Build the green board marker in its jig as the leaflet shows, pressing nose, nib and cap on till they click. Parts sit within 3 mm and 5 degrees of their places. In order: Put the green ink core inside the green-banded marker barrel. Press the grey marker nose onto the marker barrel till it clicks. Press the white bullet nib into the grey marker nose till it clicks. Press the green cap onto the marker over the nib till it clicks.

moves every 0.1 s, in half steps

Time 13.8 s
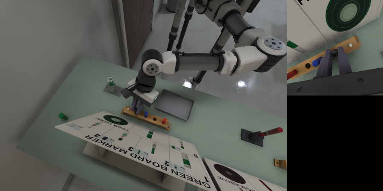C563 R494642304477591466418500557014e598589333

R471454544500504500500e477464498
R459456563500510500500
R450464576500522500500
R448472582500530500500
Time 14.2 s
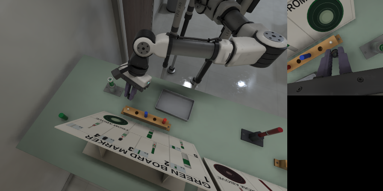C563 R486633317474591468423500563014e592583332

R448478582500534500500
R449480580500534500500e458488496
R453486575500524500500e455486497
R457490566e453492497
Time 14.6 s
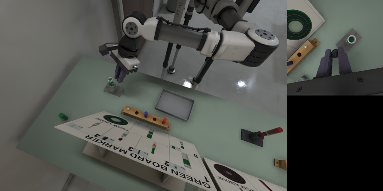C563 R475629334468591474439501579014e583581332

R470500548502504501500e459496499
R483508528
R492508512
hold
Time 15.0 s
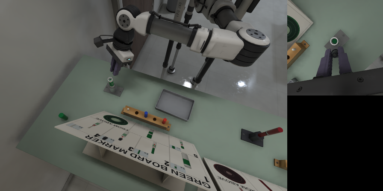C563 R470629342467591476440500580014e577580331

hold
hold
R496500494
R488502488
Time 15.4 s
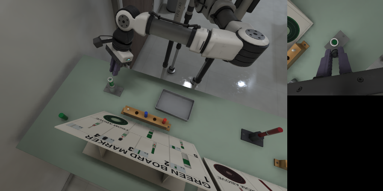C563 R470629341467591476440500580014e577581331

R482504486
R479504484
R481504485
R485506489
